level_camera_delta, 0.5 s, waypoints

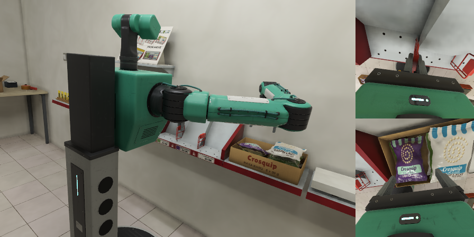R 477 314 1100, 6 100 8, 80 0 -60, 110. L 54 441 1360, 0 100 0, 80 0 -60, 11. Base. Camera 496, 2 26 96, 100 -8 0

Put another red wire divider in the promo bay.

R500500500 L500514499500500500489
